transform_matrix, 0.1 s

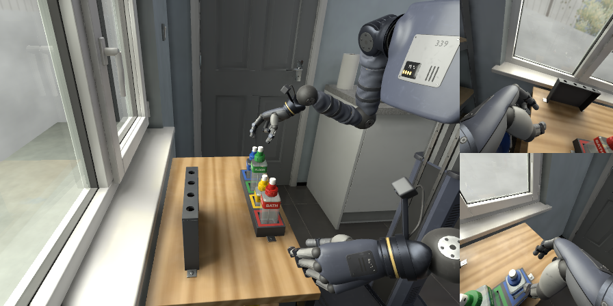R 411 -317 175, 45 27 -85, 43 -90 -6, 60, tips 15 9 124, 24 85 126, 7 85 126, -10 40 66, -21 40 59. L 532 223 178, 16 -80 -57, -98 -19 0, 16, tips 15 -25 124, 15 -69 125, 6 -43 74, -10 -40 66, -22 -39 60. Camera 776 546 556, -25 -86 -44, -97 26 3
right matrix: 0.779 0.431 0.455 0.411 0.340 -0.900 0.271 -0.317 0.526 -0.057 -0.848 0.175; gripper: 0.060; thumb: 0.015 0.009 0.124; index: 0.024 0.085 0.126; middle: 0.007 0.085 0.126; ring: -0.010 0.040 0.066; little: -0.021 0.040 0.059
left matrix: 0.112 -0.981 0.159 0.532 -0.562 -0.194 -0.804 0.223 0.820 0.001 -0.573 0.178; gripper: 0.016; thumb: 0.015 -0.025 0.124; index: 0.015 -0.069 0.125; middle: 0.006 -0.043 0.074; ring: -0.010 -0.040 0.066; little: -0.022 -0.039 0.060

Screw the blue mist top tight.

right matrix: 0.678 0.493 0.546 0.402 0.351 -0.869 0.349 -0.326 0.646 -0.045 -0.762 0.175; thumb: 0.014 0.009 0.124
left matrix: 0.112 -0.981 0.159 0.532 -0.562 -0.195 -0.804 0.223 0.819 0.000 -0.573 0.178; gripper: 0.015; index: 0.015 -0.068 0.125; little: -0.021 -0.039 0.059
